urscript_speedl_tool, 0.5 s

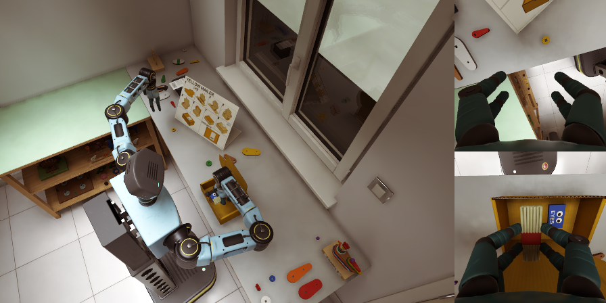R -23 1311 612, 0 100 0, -48 0 88, 25, tips 18 -19 130, 19 23 131, -19 22 131, -19 -19 131. L -428 1244 1189, 0 100 0, 21 0 -98, 74, tips 18 45 131, 19 -45 131, -19 -45 131, -19 45 131. Base. Camera 2197, 0 83 56, 100 0 0

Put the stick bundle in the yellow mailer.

speedl(in_tool([-0.022, 0.000, 0.111, 0.00, 0.00, 0.00]), a=5) # right
rq_move(230) # right
set_thumb([0.000, 0.000, 0.000]) # right
set_index([0.000, 0.000, 0.000]) # right
set_middle([0.000, 0.000, 0.000]) # right
set_ring([0.000, 0.000, 0.000]) # right
speedl(in_tool([0.000, 0.000, 0.000, 0.00, 0.00, 0.00]), a=5) # left
rq_move(86) # left
set_thumb([0.000, 0.000, 0.000]) # left
set_index([0.000, 0.000, 0.000]) # left
set_middle([0.000, 0.000, 0.000]) # left
set_ring([0.000, 0.000, 0.000]) # left
set_base([0.000, 0.000, 0.000])
